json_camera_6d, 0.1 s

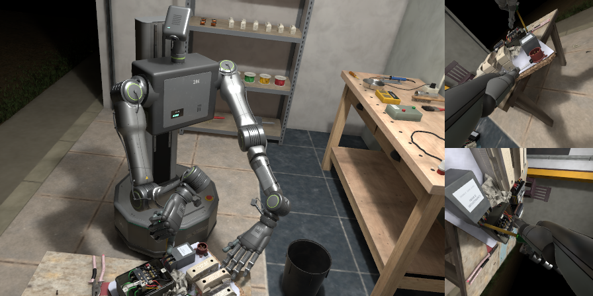R -251 284 1149, -90 44 7, 23 60 -77, 0, tips 78 113 95, 26 52 82, 6 53 72, -15 53 64, -35 51 54. L 83 418 1311, -14 88 46, 67 -25 70, 36, tips 66 -123 88, 32 -170 115, 6 -183 121, -21 -172 116, -48 -146 102. Camera 1015, 10 -85 -51
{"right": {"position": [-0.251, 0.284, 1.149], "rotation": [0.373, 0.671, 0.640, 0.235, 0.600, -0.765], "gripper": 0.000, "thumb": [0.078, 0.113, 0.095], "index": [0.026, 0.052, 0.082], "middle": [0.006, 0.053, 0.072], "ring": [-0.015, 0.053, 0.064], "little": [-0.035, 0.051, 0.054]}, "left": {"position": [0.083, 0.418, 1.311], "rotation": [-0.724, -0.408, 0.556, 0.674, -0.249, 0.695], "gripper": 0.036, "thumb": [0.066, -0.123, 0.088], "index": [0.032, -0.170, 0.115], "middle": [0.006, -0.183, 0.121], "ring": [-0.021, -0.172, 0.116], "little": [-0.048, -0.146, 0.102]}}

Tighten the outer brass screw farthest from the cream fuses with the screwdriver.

{"right": {"position": [-0.249, 0.279, 1.159], "rotation": [0.374, 0.724, 0.579, 0.144, 0.572, -0.808], "gripper": 0.000, "thumb": [0.076, 0.114, 0.095], "index": [0.027, 0.052, 0.078], "middle": [0.006, 0.055, 0.068], "ring": [-0.015, 0.054, 0.062], "little": [-0.035, 0.052, 0.054]}, "left": {"position": [0.082, 0.420, 1.318], "rotation": [-0.726, -0.414, 0.548, 0.676, -0.289, 0.678], "gripper": 0.021, "thumb": [0.066, -0.123, 0.088], "index": [0.032, -0.170, 0.115], "middle": [0.004, -0.168, 0.135], "ring": [-0.021, -0.173, 0.116], "little": [-0.048, -0.145, 0.102]}}
